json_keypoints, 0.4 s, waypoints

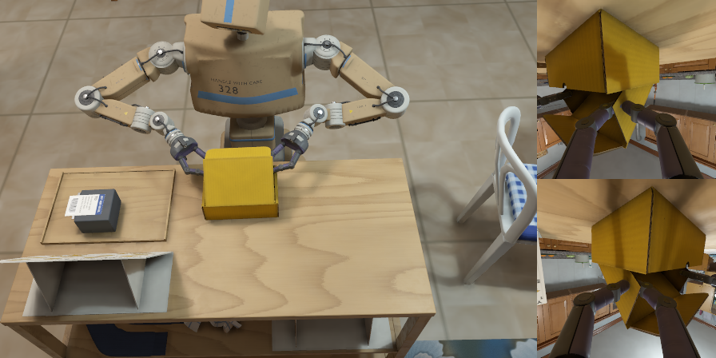R 438 -130 945, 75 64 -20, -65 76 0, 0, tips 0 -3 142, 0 10 148. L 432 96 946, 78 -59 -20, 60 80 1, 0, tips 0 1 143, 0 -12 148. Base. Camera 1354 117 2163, -59 -3 -81, 1 100 -4
{"right": {"points": [348.3, -206.2, 968.8, 444.2, -137.4, 944.9, 431.2, -122.2, 944.9], "thumb": [0.0, -3.4, 142.2], "index": [0.0, 10.4, 148.2]}, "left": {"points": [338.0, 166.4, 970.0, 438.0, 103.7, 945.8, 425.9, 87.7, 945.7], "thumb": [0.0, 1.2, 142.9], "index": [0.0, -11.9, 148.3]}, "base": [0.0, 0.0, 0.000]}

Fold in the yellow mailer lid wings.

{"right": {"points": [349.6, -203.4, 966.9, 451.6, -141.5, 941.6, 422.9, -109.2, 941.8], "thumb": [0.0, -20.5, 144.8], "index": [0.0, 23.6, 146.9]}, "left": {"points": [339.1, 163.5, 968.8, 437.6, 98.9, 944.2, 425.3, 83.2, 944.1], "thumb": [0.0, -14.8, 134.8], "index": [0.0, 32.0, 114.4]}}
